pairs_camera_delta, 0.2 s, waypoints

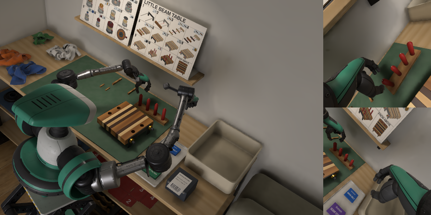R 110 9 1644, -14 73 67, 41 -57 71, 26, tips 15 26 125, 24 68 126, 7 67 125, -10 40 66, -21 39 60. L -118 -103 1976, -13 73 68, -86 26 -44, 40, tips 15 -20 124, 24 -74 125, 7 -74 125, -10 -40 66, -22 -39 60. Base. Camera 2232, 14 -73 -67

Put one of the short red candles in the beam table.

R: position x=+0 y=+0 z=+0 grip=+1 thumb thumb_x=+0 thumb_y=+0 thumb_z=+0 index index_x=+0 index_y=+0 index_z=+0 middle middle_x=+0 middle_y=+1 middle_z=+0 ring ring_x=+0 ring_y=+0 ring_z=-1 little little_x=+0 little_y=+0 little_z=+0 | L: position x=-3 y=+10 z=+8 rotation rx=-0.3 ry=-0.3 rz=+0.3 grip=+1 thumb thumb_x=+0 thumb_y=+0 thumb_z=+0 index index_x=+0 index_y=+0 index_z=+0 middle middle_x=+0 middle_y=+0 middle_z=+0 ring ring_x=+0 ring_y=+1 ring_z=+0 little little_x=+1 little_y=+0 little_z=+0 | base forward=+0 left=+0 turn_left=+0.0
